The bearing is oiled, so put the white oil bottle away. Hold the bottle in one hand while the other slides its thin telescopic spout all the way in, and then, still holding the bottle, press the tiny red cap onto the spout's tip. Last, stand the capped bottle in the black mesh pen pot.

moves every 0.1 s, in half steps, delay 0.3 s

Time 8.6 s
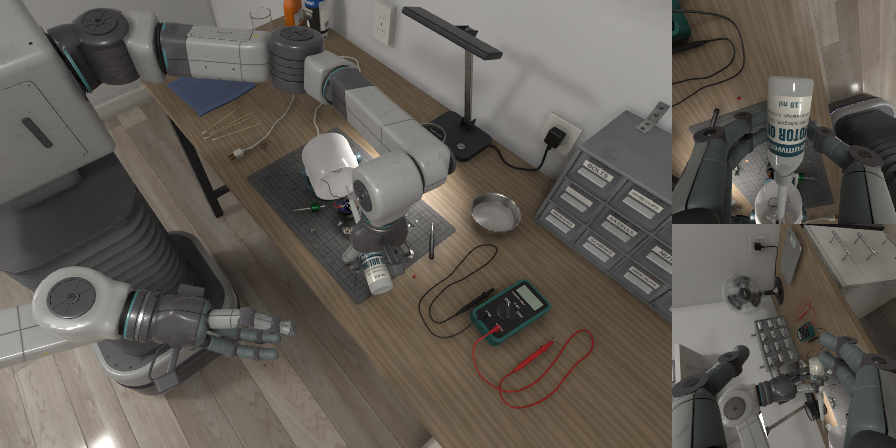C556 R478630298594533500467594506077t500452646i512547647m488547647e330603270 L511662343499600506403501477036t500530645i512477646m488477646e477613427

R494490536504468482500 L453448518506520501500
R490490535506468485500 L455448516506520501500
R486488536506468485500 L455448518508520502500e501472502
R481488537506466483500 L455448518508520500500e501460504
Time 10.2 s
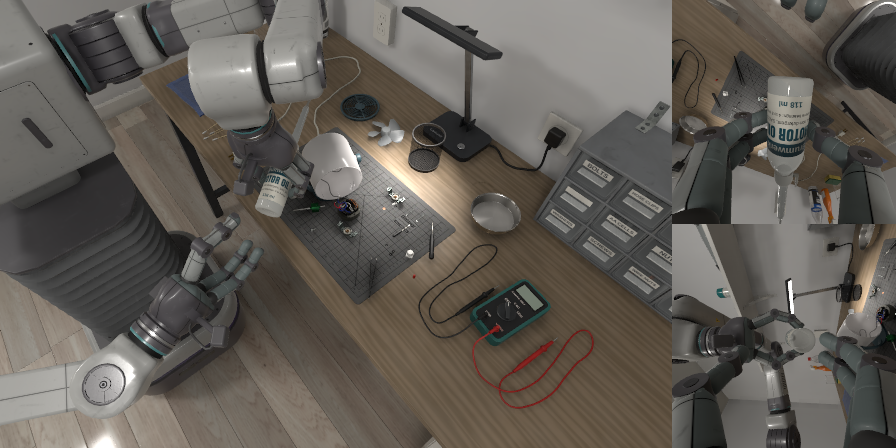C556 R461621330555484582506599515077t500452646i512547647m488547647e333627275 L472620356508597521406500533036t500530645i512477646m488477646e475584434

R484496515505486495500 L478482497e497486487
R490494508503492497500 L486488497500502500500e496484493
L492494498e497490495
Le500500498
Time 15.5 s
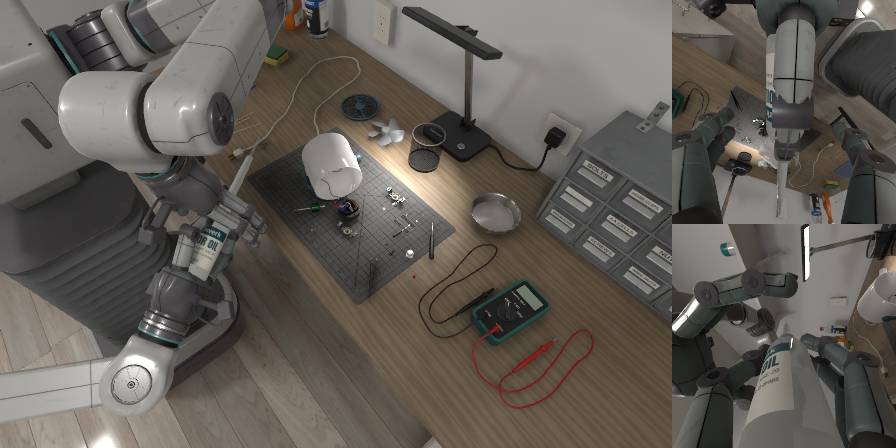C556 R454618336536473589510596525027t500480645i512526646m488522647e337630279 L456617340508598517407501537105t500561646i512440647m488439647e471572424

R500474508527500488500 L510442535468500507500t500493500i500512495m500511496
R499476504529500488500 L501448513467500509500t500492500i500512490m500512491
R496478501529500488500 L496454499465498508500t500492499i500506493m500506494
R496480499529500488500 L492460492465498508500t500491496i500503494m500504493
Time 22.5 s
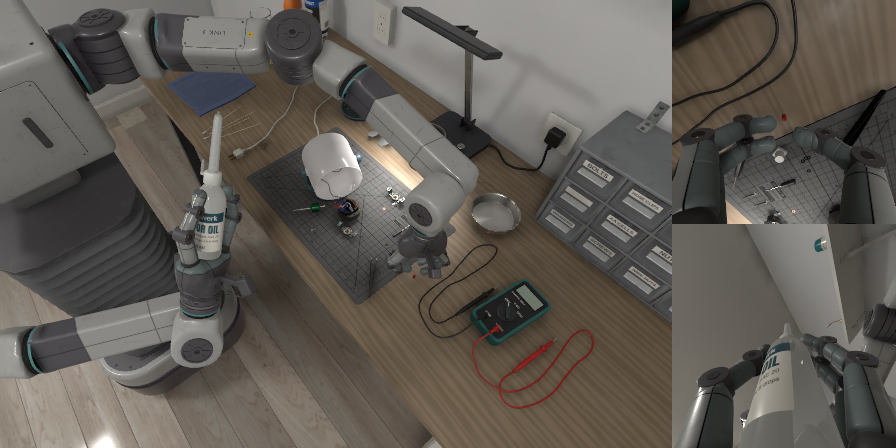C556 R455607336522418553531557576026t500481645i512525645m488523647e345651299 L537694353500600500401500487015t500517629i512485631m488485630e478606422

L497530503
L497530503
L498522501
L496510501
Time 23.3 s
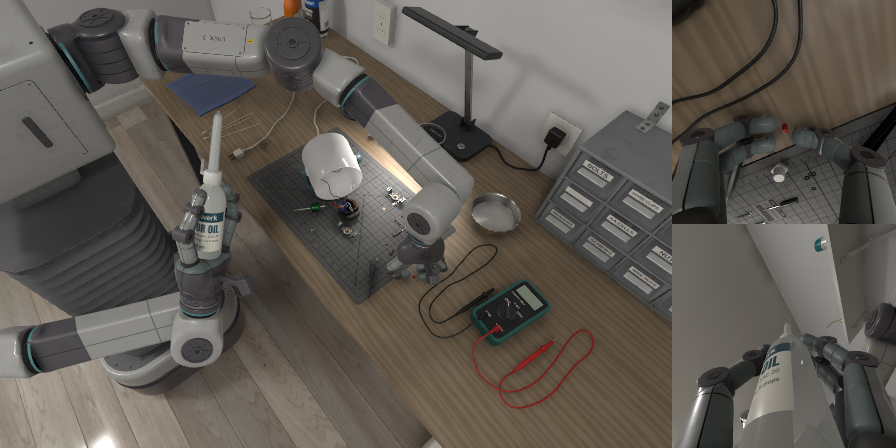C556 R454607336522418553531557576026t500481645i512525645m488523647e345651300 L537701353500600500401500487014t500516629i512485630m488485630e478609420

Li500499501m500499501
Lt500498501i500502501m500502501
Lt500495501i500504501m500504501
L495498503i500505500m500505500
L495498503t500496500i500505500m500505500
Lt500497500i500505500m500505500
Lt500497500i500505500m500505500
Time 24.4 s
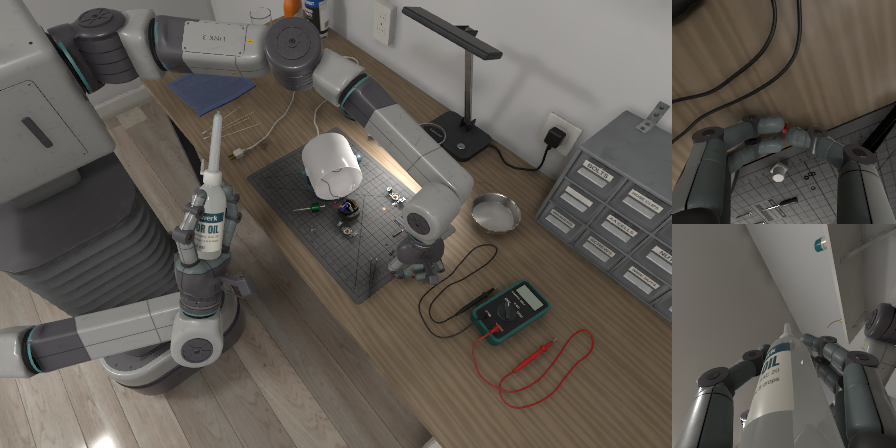C556 R454607336522418553531557576026t500481645i512525645m488523647e345651300 L537701354500600500401500487000t500510630i512493631m488494630e478609420

Lt500498499i500503499m500500499
R496496501 Li500502500
hold
L498494501
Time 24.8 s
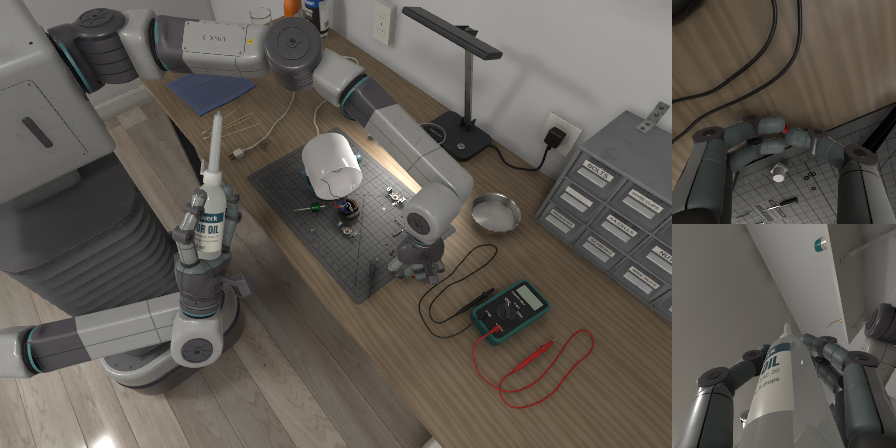C556 R454607336522418553531557576026t500481645i512525645m488523647e345651300 L537701354500600500401500487000t500510629i512493630m488494629e478609420

L498480501
L496460501
L491432502498502500500
L485412503494504499500
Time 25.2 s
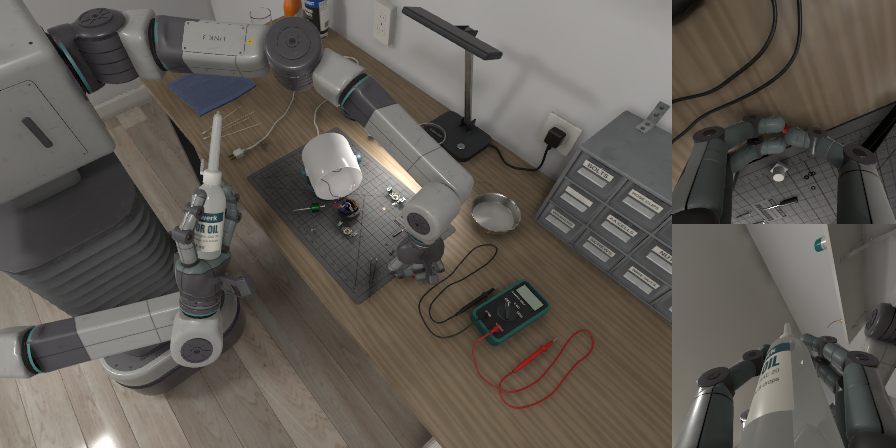C556 R454607336522418553531557576026t500481645i512525645m488523647e345651300 L537700354500600500401500487000t500509629i512492631m488495629e478608421

L479398503492506498500
L474396504490508500500
L468398507489510502500
L459402509489510502500e490474551
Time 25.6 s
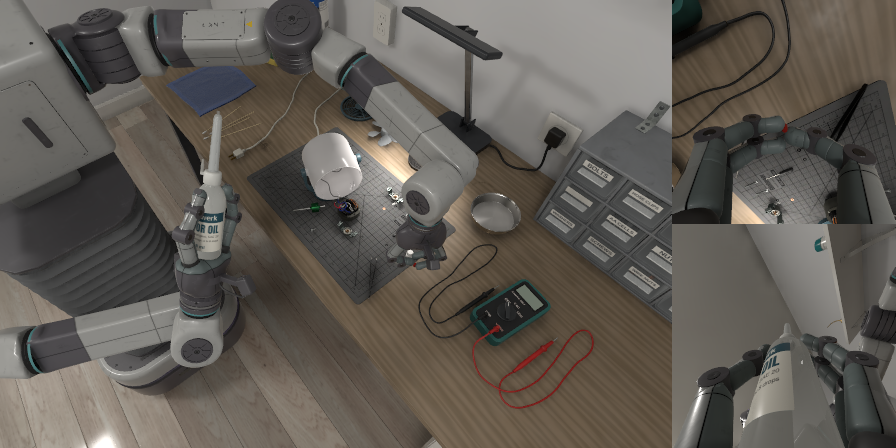C556 R454607336522418553531557576026t500481645i512525645m488523647e345651299 L534683354501600496401500490000t500509629i512492631m488495629e478601429

L449406515487510501500i500503498e489480557
L440410519487512501500e486490560
L435412522487512503500
L435414522487512503500
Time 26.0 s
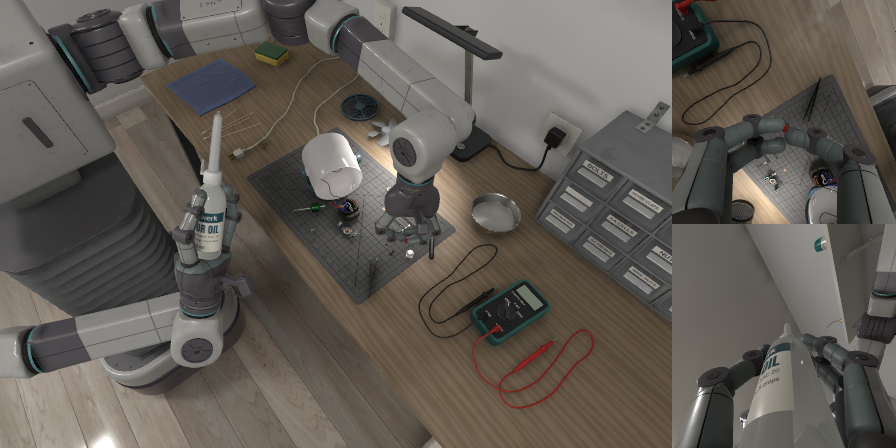C556 R454607336522418553531557576026t500481645i512525645m488523647e345651299 L526662356500599487400500497000t500509629i512492631m488495629e475595443

L436420520487512503500
L434416520487512503500
L434416520487510503500
L436416520487510503500
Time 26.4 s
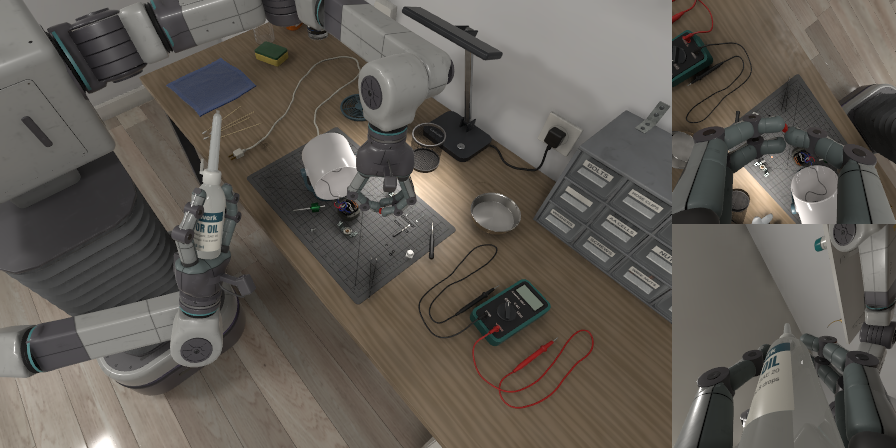C556 R454607336522418553531558576026t500481645i512525645m488523647e345651300 L513644360497597477400499506000t500509629i512492631m488495629e471596457

L435414522487512503500
L435418522489512504500
L436418520489512504500
L436418520487512503500
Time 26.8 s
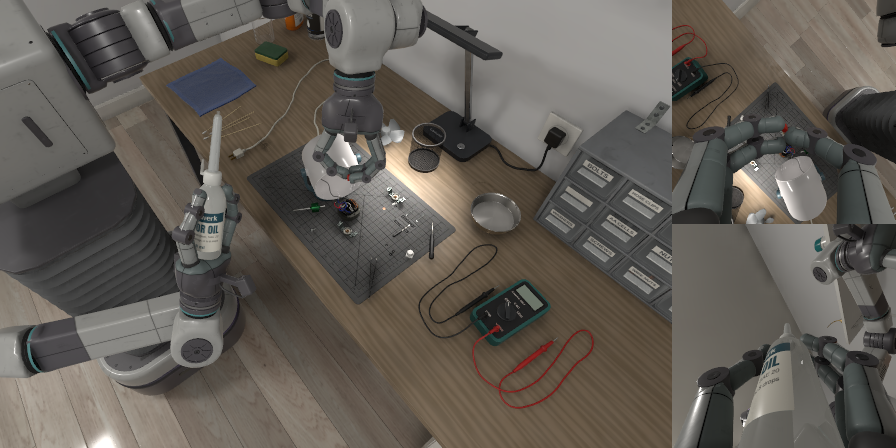C556 R454607336522418553531557576026t500481645i512525645m488523647e345651300 L499626364494594467401498515000t500509629i512492631m488495629e467599466

L436418520487512503500
L436416520487512503500
L434414520487512503500
L435416514487512503500
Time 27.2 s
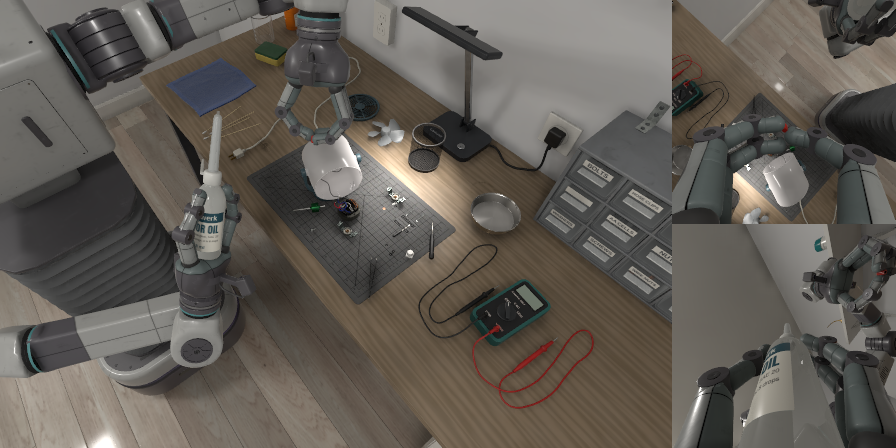C556 R454607336522418553531557576026t500481645i512525645m488523647e345651300 L485609369489591459403499524000t500509629i512492631m488495629e465600470

L438420492487512503500
L440426466487510503500
L448438439487510503500e515460460
L460454425488508506500e515456460
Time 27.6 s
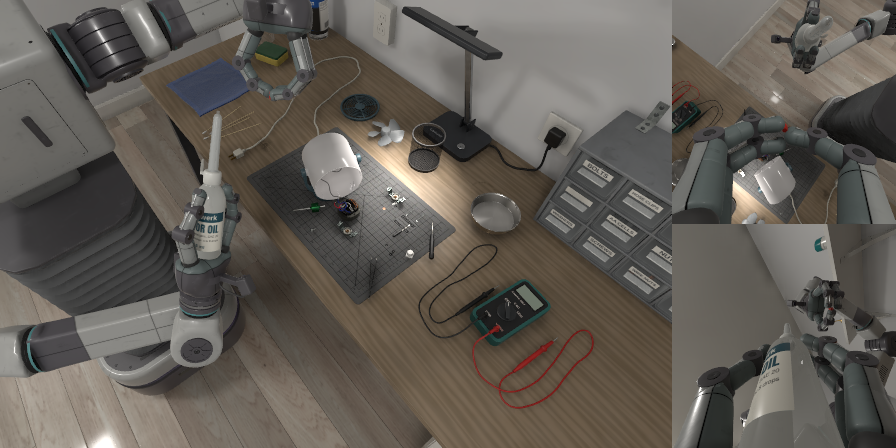C556 R454607336522418553531558576026t500481645i512525645m488523647e345651300 L472591371483586452405500532000t500509629i512492631m488495629e465598470

L473478440491504504500
L483502465496502501500
L489508485
L493506494
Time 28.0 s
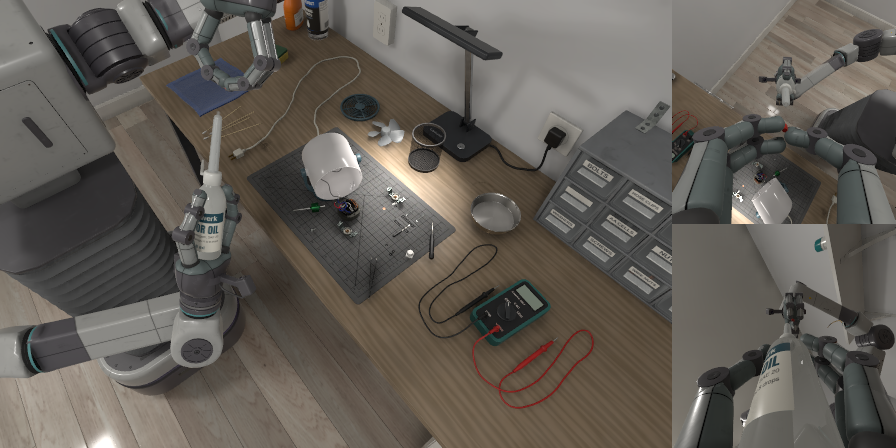C556 R454607336522418553531557576026t500481645i512525645m488523647e345651300 L463581357478581446407500537000t500509629i512492631m488495629e468590463

hold
hold
hold
hold
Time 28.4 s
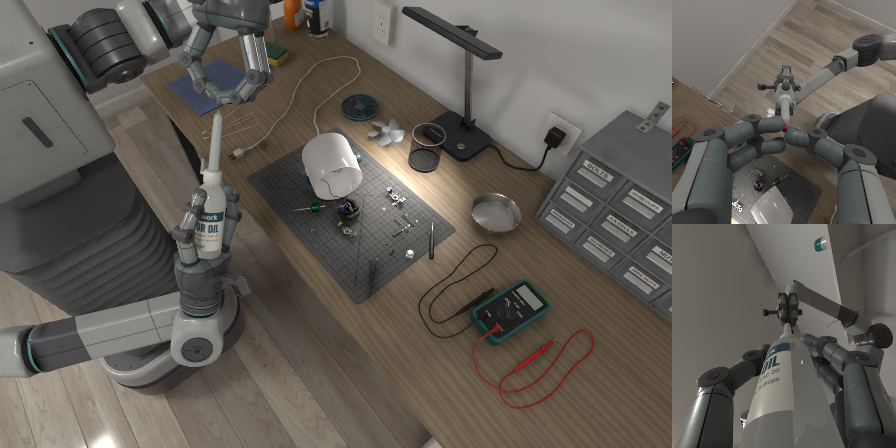C556 R454607336522418553531558576026t500481645i512525645m488523647e345651300 L462583354478581446407500538000t500509629i512492631m488495629e468590462

hold
L496500501496506509500
L496504501494510515500
L496506499497506512500
L495504497
L493504494
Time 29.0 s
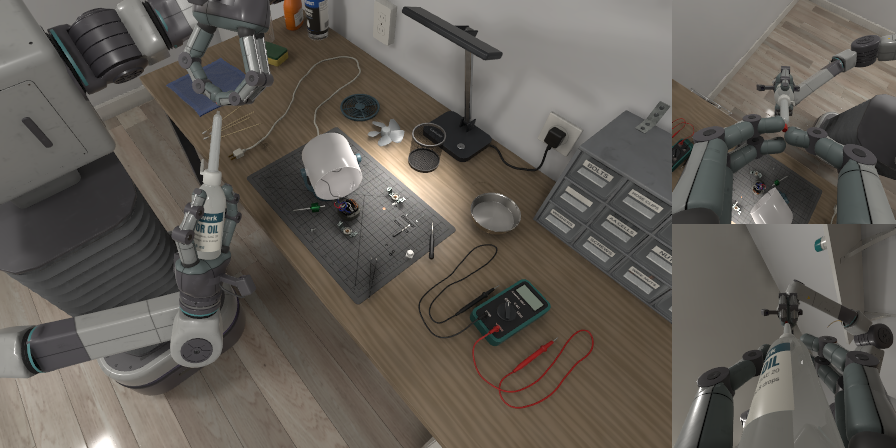C556 R454607336522418553531557576026t500481645i512525645m488523647e345651300 L462584354473579445409496540000t500509629i512492631m488495629e468592463

L493502494
L493502496
L494502499
L496500499
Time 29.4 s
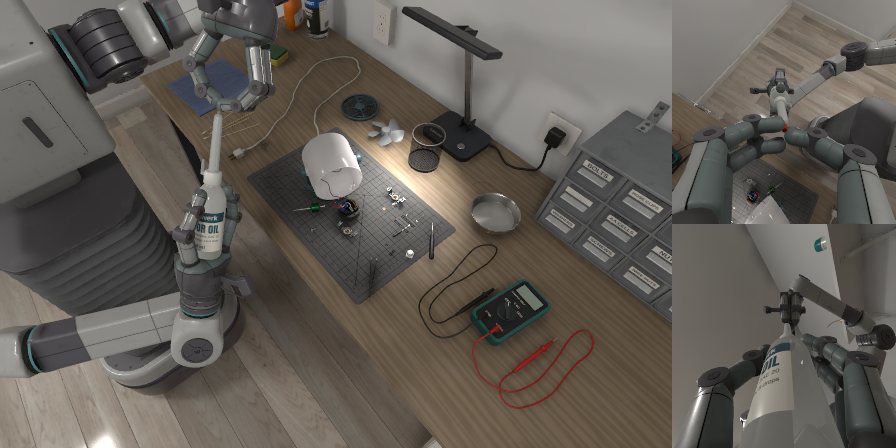C556 R454607336522418553531557576026t500481645i512525645m488523647e345651300 L462585354469577445409493542000t500509629i512492631m488495629e468592463

hold
hold
Lt500500501m500500501
Lt500504505i500498503m500492508
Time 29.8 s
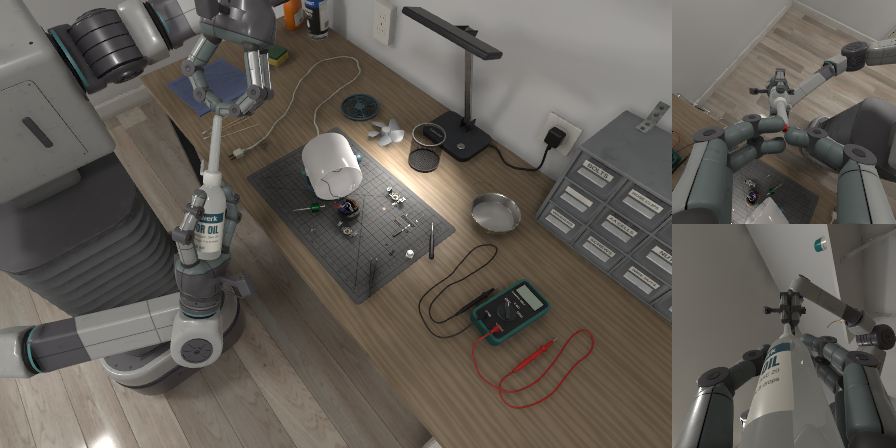C556 R454607336522418553531558576026t500481645i512525645m488523647e345651300 L461586353469577445409494542000t500509629i512492631m488495629e468592463

Lt500526517i500475517m500472518
Lt500549518i500455519m500453518
Lt500554510i500448513m500450511
Li500460501m500461501
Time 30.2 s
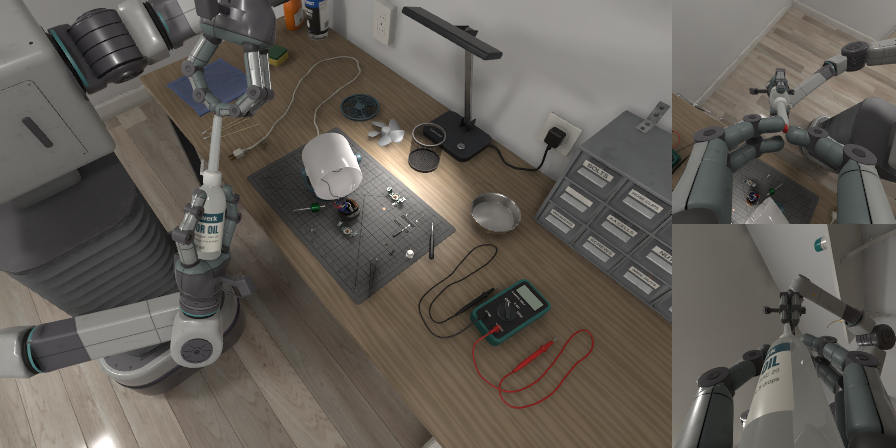C556 R454607336522418553531557576026t500481645i512525645m488523647e345651300 L461586353469578445409494542013t500516637i512487637m488485639e468592463

Lt500518497m500479497
Rt500514495m500484495 Lt500510497i500486496m500487496
hold
Lm500495499
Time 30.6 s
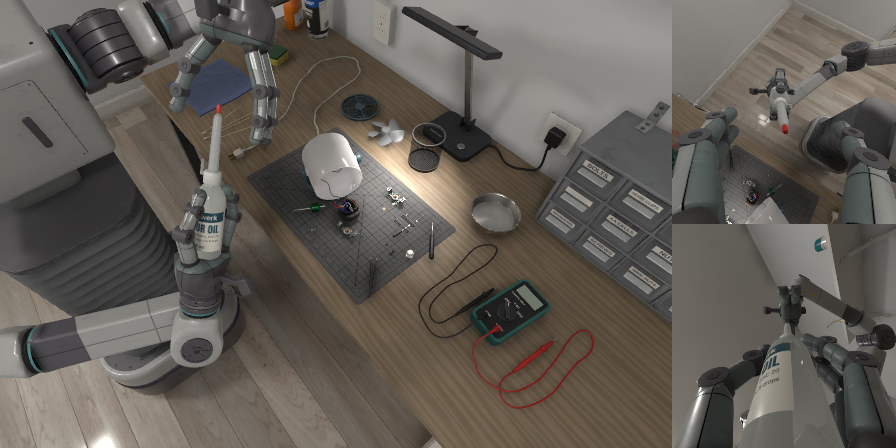C556 R454607336522418553531557576026t500481645i512525645m488523647e345651300 L461586353469578445409494542118t500569647i512434649m488434649e468592463

Lt500502500
Lt500499500i500501500m500501500
L493506494499496494500t500492500i500507500m500508500
L488518483497492487500t500488500i500512500m500512500
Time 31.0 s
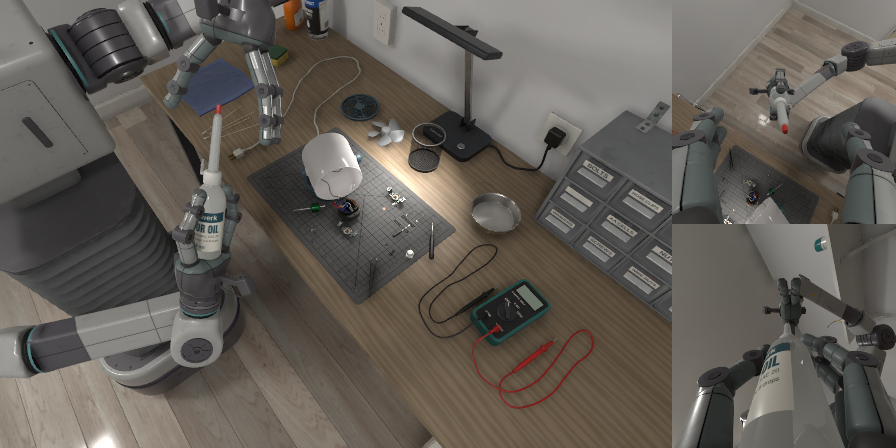C556 R454607336522418553531557576026t500481645i512525645m488523647e345651300 L461586353469578445409494542126t500575645i512426647m488426647e468592463

L480530471496488481500t500489500i500511500m500511500
L477540466497484477500t500491500i500511500m500511500
L478544464498486481500t500493500i500511500m500511500
L479546464t500495500i500511500m500511500
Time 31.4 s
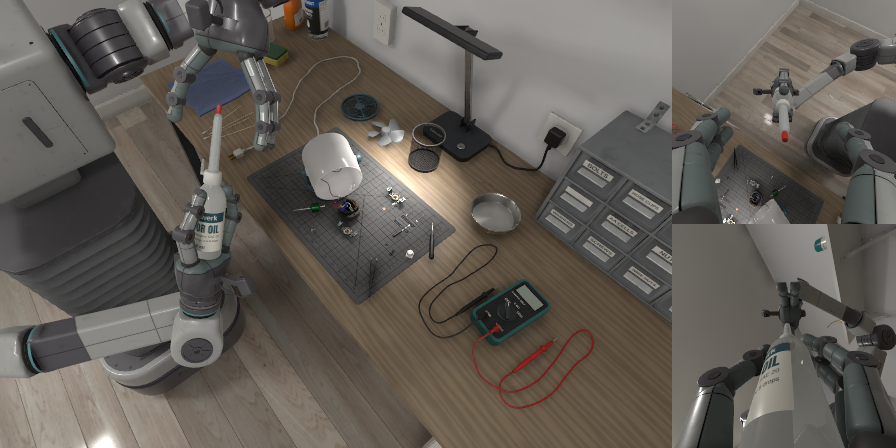C556 R454607336522418553531557576026t500481645i512525645m488523647e345651300 L460590349479579442407502537109t500564646i512438647m488438647e468593463

L482542469500498498500t500495500i500511500m500511500
L485536474t500494500i500511500m500511500
L488528479t500492500i500511500m500511500
L490522483t500491500i500510500m500510500
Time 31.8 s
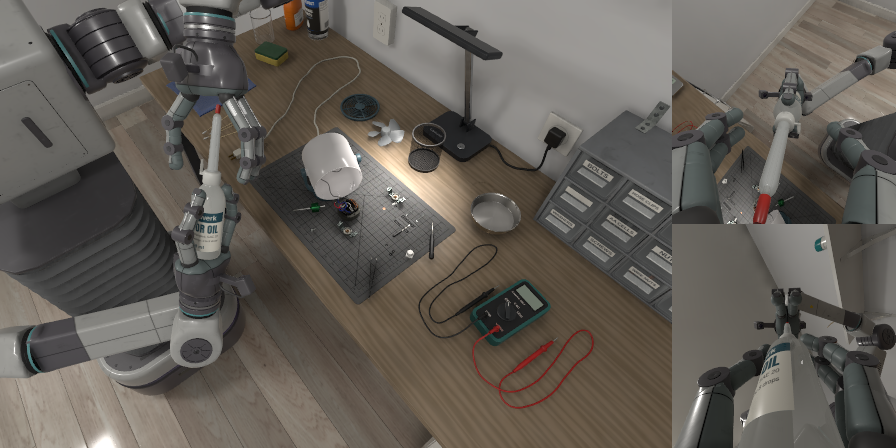C556 R454607336522418553531557576026t500481645i512525645m488523647e345651300 L456601342489580441405510531089t500556646i512450647m488451647e469592461

L489522485t500491500i500505500m500505500
L490524483t500491500i500504500m500504500
L489526485t500492500
L489526485t500501499i500503499m500503499
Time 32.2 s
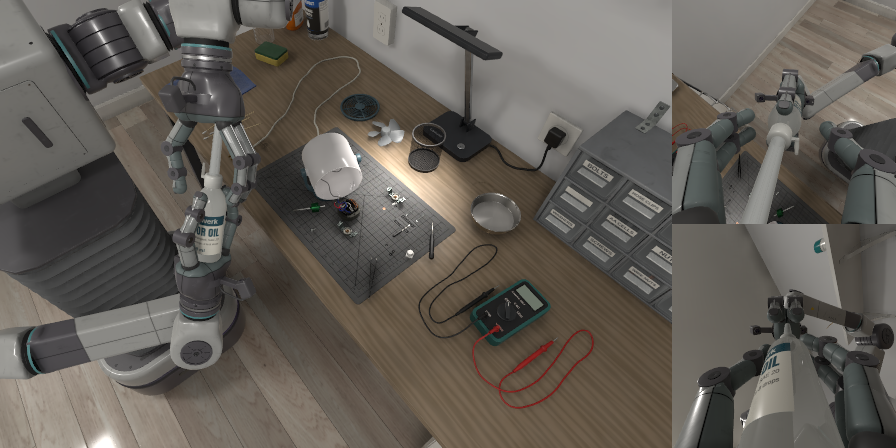C556 R454608335523418553531558575026t500481645i512525645m488523647e345652299 L455606338490580441405510530067t500546646i512462647m488462647e470592460

L489522487t500498499i500505499m500505499
Lt500496500i500501500m500500499
Lt500495500i500502500m500501500
Li500498500m500498500
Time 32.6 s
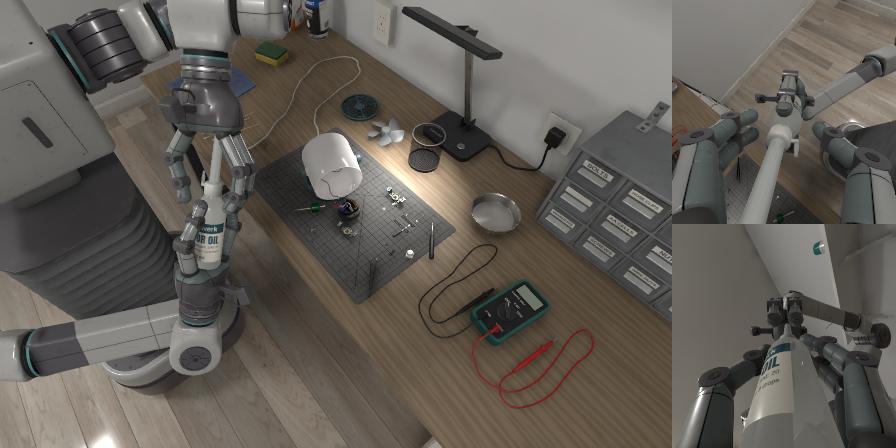C556 R454610334523418553531558575026t500481645i512525645m488523647e344652299 L454607336490579440405511530059t500542646i512465646m488465646e470592459

Li500501500m500500501
L495504503t500495500i500505500m500504501
L504484519i500505500
R497472512503498497500 L510456529498500501500t500495500i500505500m500505500
R493476496507498496500 L512430529493502503500t500495500i500505500m500506500e491494512
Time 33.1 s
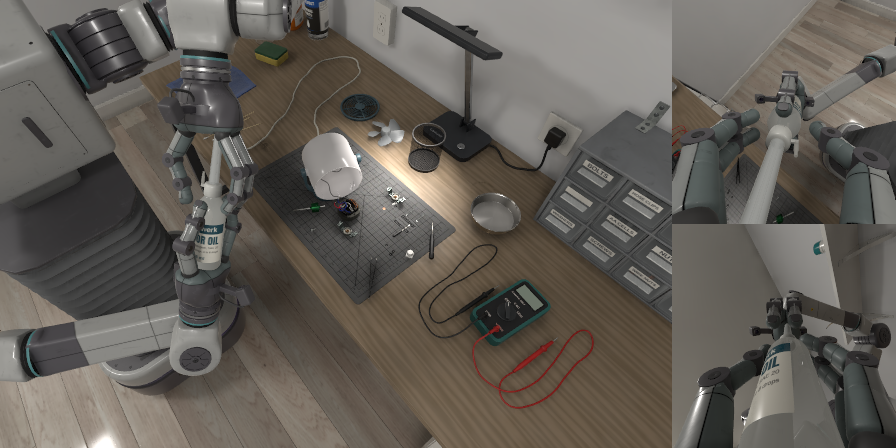C556 R454610334523418553531558575026t500481645i512525645m488523647e345652299 L454607336490579440405511531054t500537646i512466646m488465646e470593459

R485476476516500493500 L505412513486504507500t500495500
R478472462525500489500 L493408486479504512500t500496499m500503499
R476470451529500488500 L481426459476504515500t500499500i500501500m500501500
R477472448531500489500 L475444441474506516500t500499500
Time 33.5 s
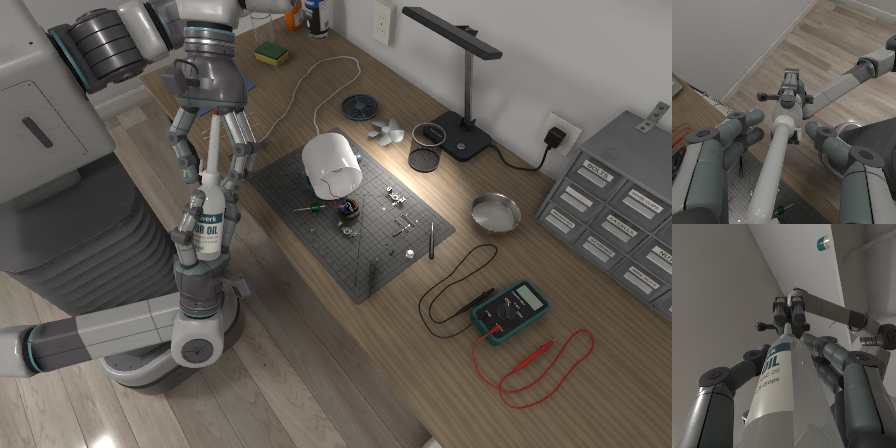C556 R454605334520416550532554578026t500481645i512525645m488523647e345652300 L457596342488577438405510531042t500531646i512472646m488472647e468592462

R476474445532500487500e506508518 L469458429472506516500
R473478447532500487500e506504518 L468470427472506516500t500499500
R471482446532500487500e506508520 L466476424472506516500
R473486447532500487500e508510520 L464482424472504514500
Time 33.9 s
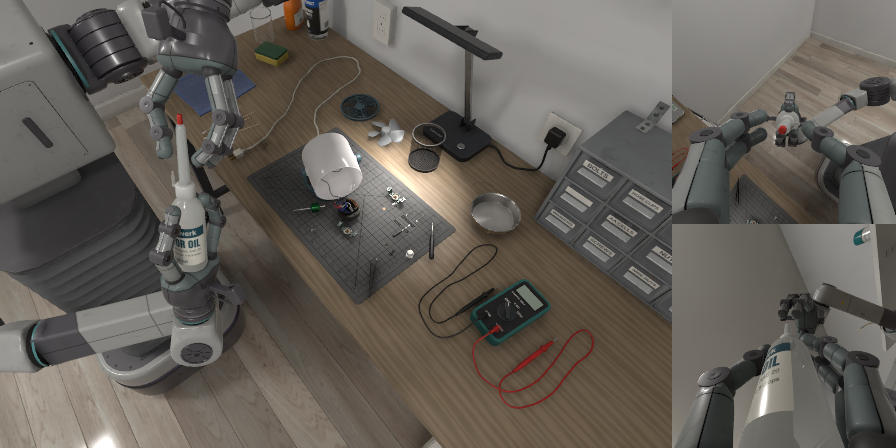C556 R449599323513406530536533588026t500481645i512525645m488523647e345655304 L453582332477563426406505533038t500528645i512474646m488473647e470589457

R478492454527500488500 L470490434476504513500
R480494463521500490500 L475492447479504510500
R485494474513500495500 L483494467486502507500
R491494488509500496500 L486496482491500504500
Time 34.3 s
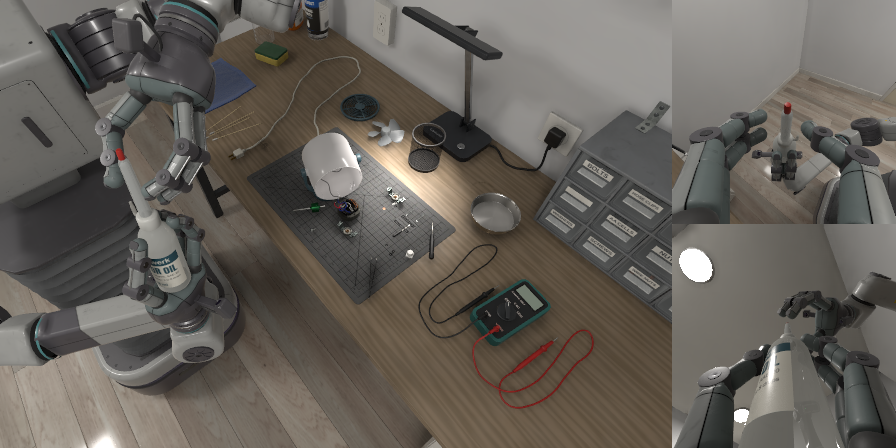C556 R444596310503400507538508592026t500481645i512525645m488523647e346658307 L446577315468544416407501536037t500527645i512474646m488473647e473588449

R493496496 L492498492
hold
hold
hold
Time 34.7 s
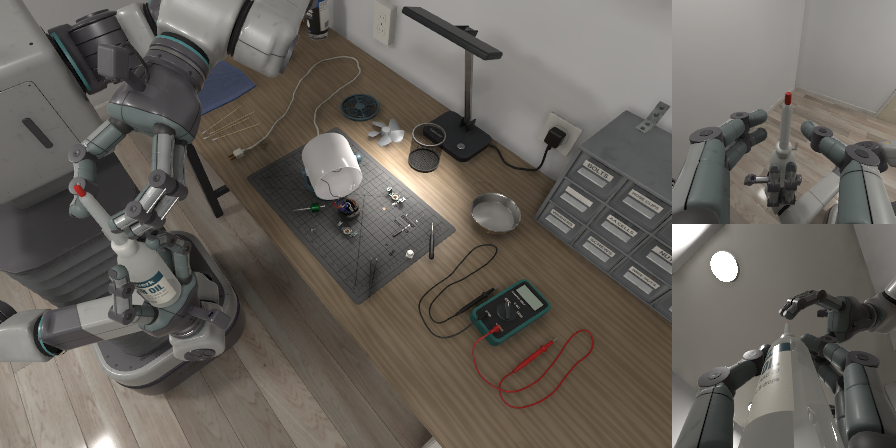C556 R442596305499400498538498593026t500481645i512525645m488523647e346659309 L443576308465534413407500538037t500527645i512474646m488473647e474589446

L496496501
Lt500496500i500504500m500504500
L495496503t500495500i500505500m500505500
L495496505t500495500m500506500
R496496499 Lt500495500i500505500m500506500
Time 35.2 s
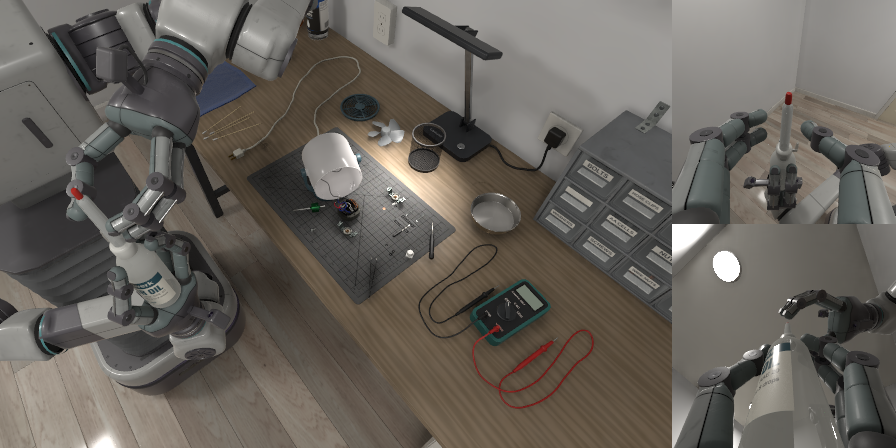C556 R442596305499400498538498593026t500481645i512525645m488523647e346659309 L443576308465534413407500537035t500527645i512474646m488474647e474589446

Lt500495500i500505500m500506500
Lt500495500m500506500
Lt500495500i500505500m500506500
Lt500495500i500505500m500506500
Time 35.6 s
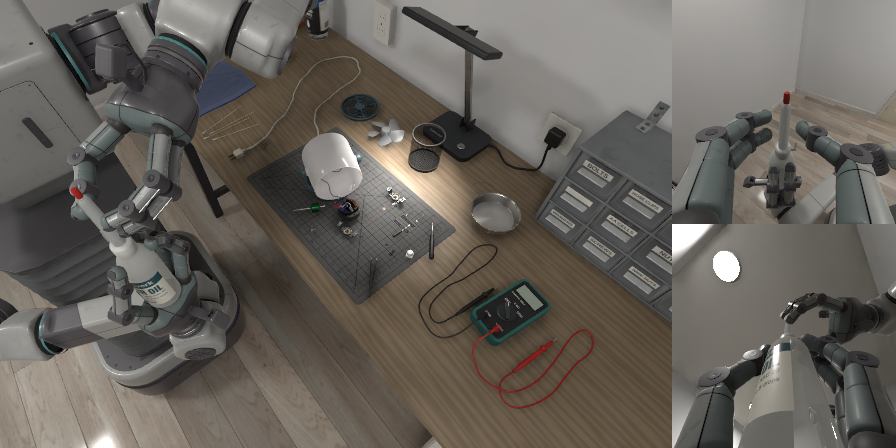C556 R442596305499400498538498593026t500481645i512525645m488523647e346659309 L443576308465534413407500537022t500520645i512480646m488481647e473589447

Lt500495500i500505500m500506500
Lt500495500i500505500m500506500
Lt500500501i500505500m500503500
Lt500501500i500505500m500501499
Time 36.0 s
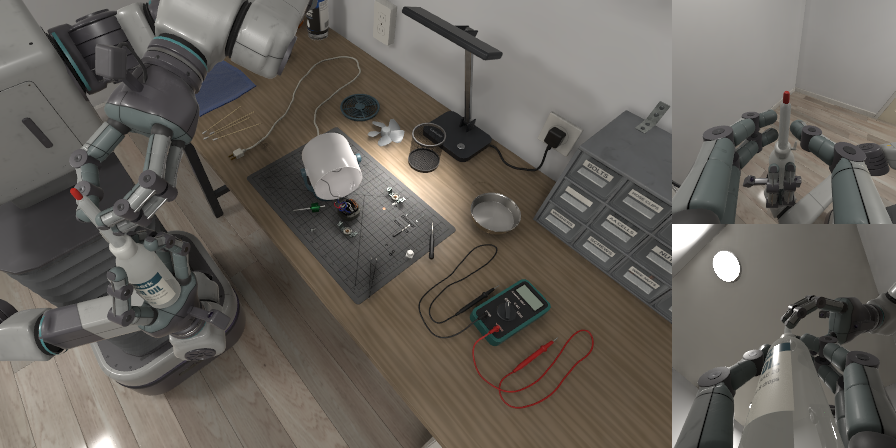C556 R442596305499400498538498593026t500481645i512525645m488523647e346659309 L443576308465534413407500537010t500514645i512486646m488488647e474589447

Lt500497499i500501500m500504499
Lt500492496i500503498m500506497
R498496501 Lt500488495i500505497m500509497
Lt500487495i500507497m500510496
Lt500488495i500507497
Rt500510496i500497499m500490497 Lt500489496
Rt500502500i500499500m500498500 L496496501
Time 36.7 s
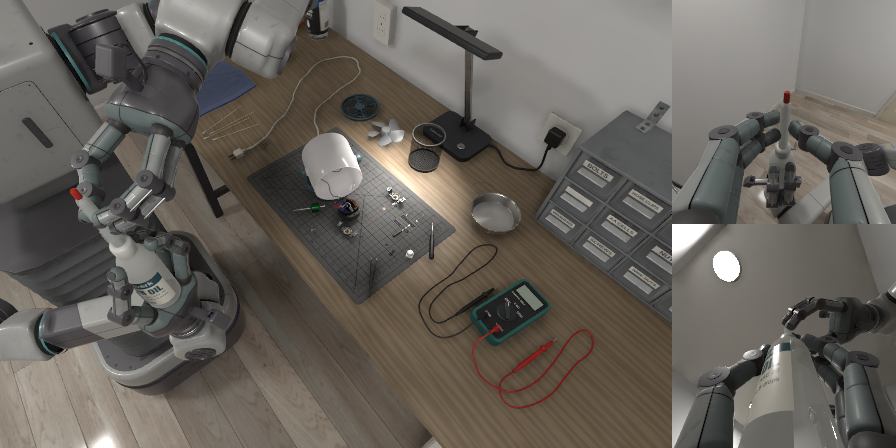C556 R442596305499400498538498593026t500481645i512525645m488523647e346659309 L443576308465534413407500537006t500512645i512489646m488490647e473589447

Rt500499500i500501500m500501500 L496494501
Rt500499500i500502500m500501500
Rt500498500i500502500m500502500
Ri500503500m500502500
Rt500491499i500508500m500506499 L496494501
Rt500485500i500514501m500510499 L496488501
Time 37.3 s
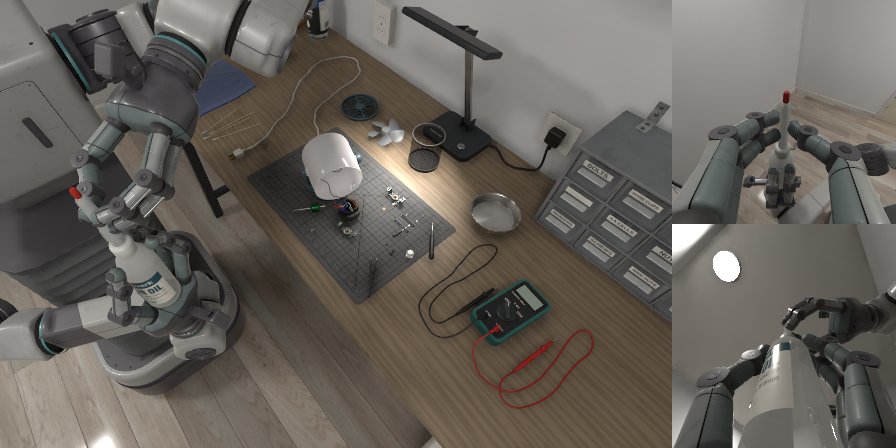C556 R442596305499400498538498593031t500478646i512527646m488526648e346659309 L443576308465534413407500538006t500512646i512489646m488490647e473589447

Rt500482500i500517501m500514499 L500476498e499488494
Rt500483500i500517501m500515500 L514466493500498500500
Ri500510500m500511500 L534462485500492500500
Ri500504500 L564472480500484500500
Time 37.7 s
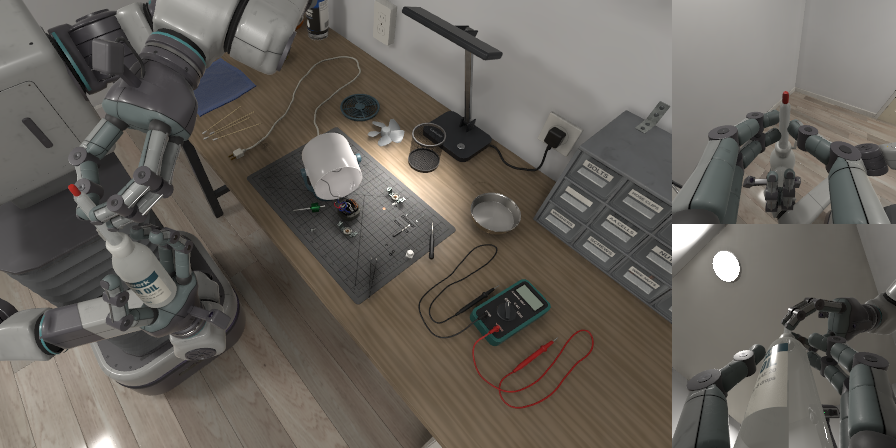C556 R442596305499400498538498593056t500465646i512540647m488535647e346659309 L443574308465534413407500538006t500512646i512489646m488490647e473587446

Ri500499500 L583490486500478500500
Ri500497500 L582512517500470500500
Ri500496500 L572526552500464500500
L557534575498464500500
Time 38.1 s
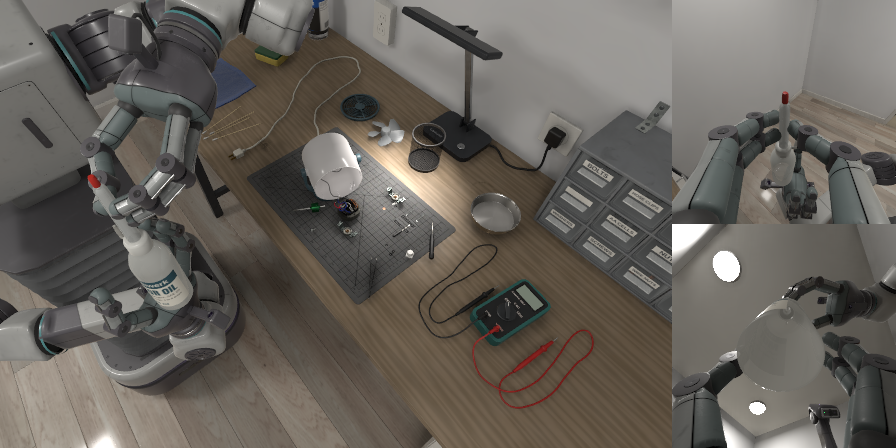C556 R442596305499400498538498593076t500454646i512549647m488545647e346659309 L456569305474535410404500528006t500512646i512489646m488490647e473585444

L547540581500464500500
L543542580500464500500
L544542578500464500500
L545542578502464500500
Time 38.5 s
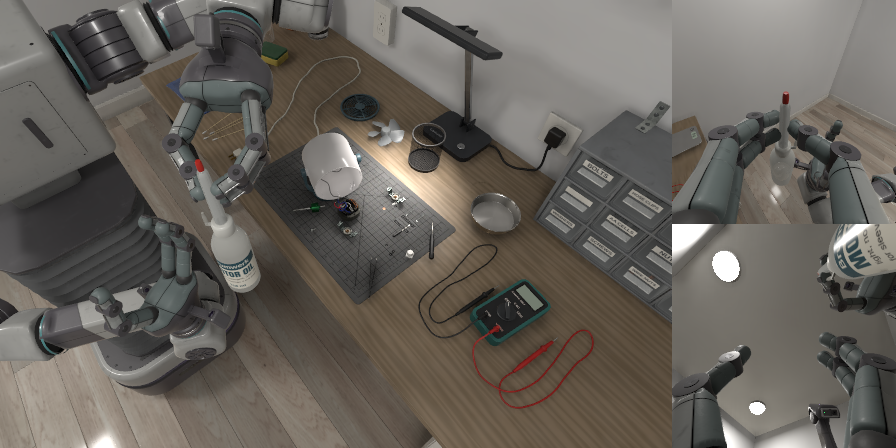C556 R442596305499400498538498593075t500454646i512546647m488545647e346659309 L471577318499534406400500501006t500512646i512489646m488490647e470593460

L547542579502464499500
L547542579502464499500
L545542578500464500500e461552546
Re504494501 L545542578500464500500e460556540
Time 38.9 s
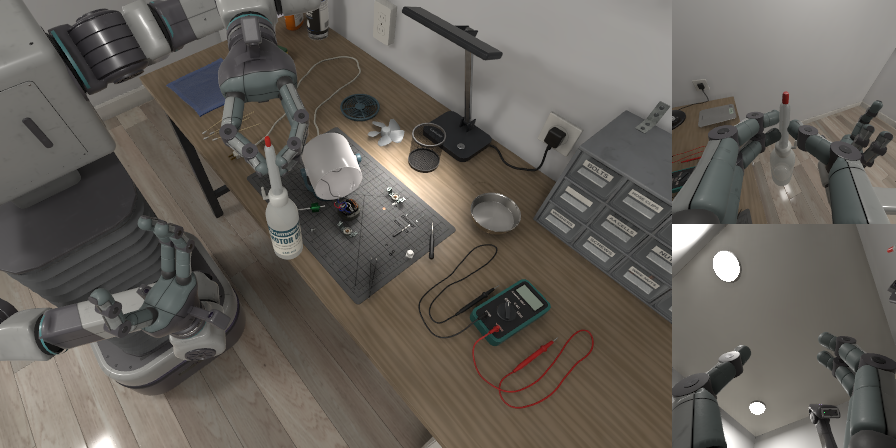C556 R442596305499400498538498593075t500454646i512546647m488545647e346659309 L483587335524534409403500474006t500512646i512489646m488490647e462604475

R496498499 L547542581502462500500e458550540
L545540580502462500500e457542535
L547546579502464500500e458542529
L548542577500464500500e459536525
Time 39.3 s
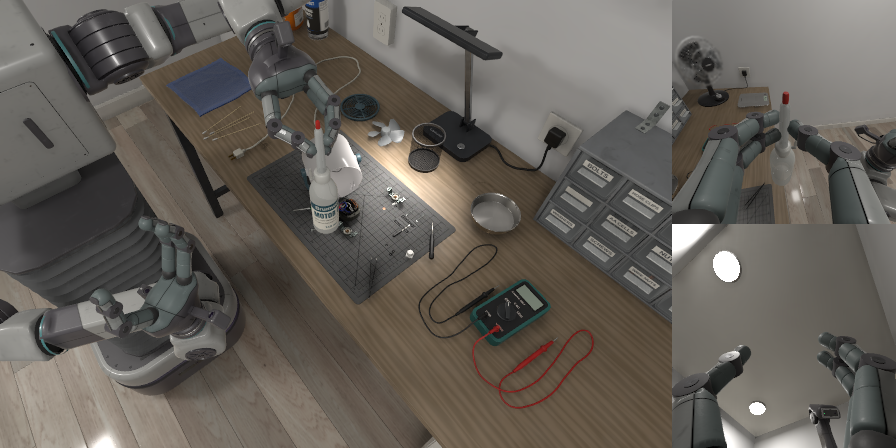C556 R442596305499400498538498593075t500454646i512546647m488545647e346658308 L494597353548534419414500449006t500512646i512489646m488490647e453616485

L548542577500464500500e457530525
L547540579500464498500e458524521
L545540578502464500500e465522517
L546542576502464500500e471522512
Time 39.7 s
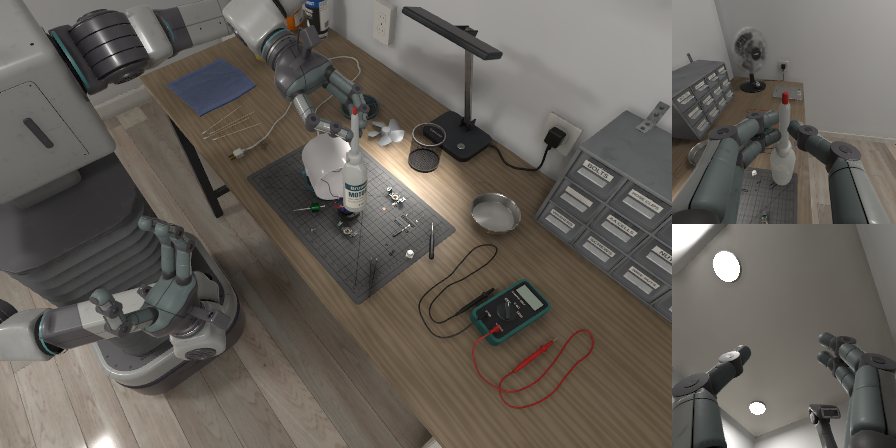C556 R442596305499400498538498593075t500454646i512546647m488545647e346658308 L506607370568534435431499428006t500512646i512489646m488490647e442625491

L546540574500464500500e473518510
L548544577500462500500e477514509
L548540577500462500500e484508507
L548536575500464500500e491506502
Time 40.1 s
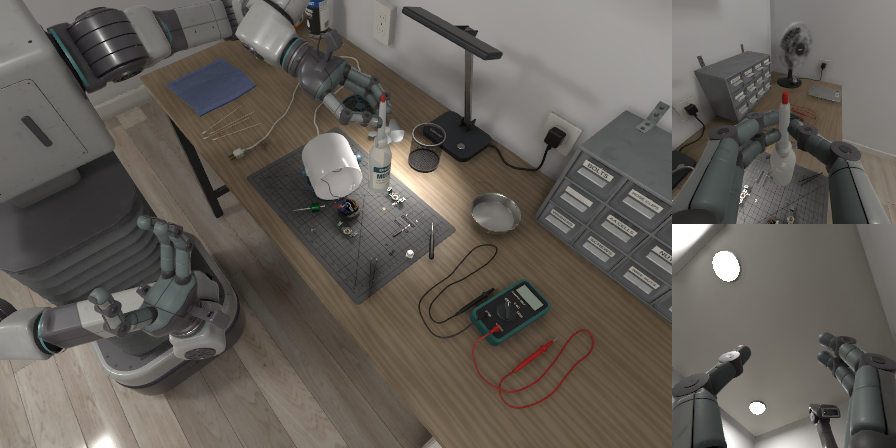C556 R442596305499400498538498593075t500454646i512546647m488545647e346658308 L517617388583534455452500412006t500512646i512489646m488490647e434630495

L550532577500462500500e498504500
L546526576502464500500e503504497
L546518574502464500500e512500494
L547510572500462498500e520492492
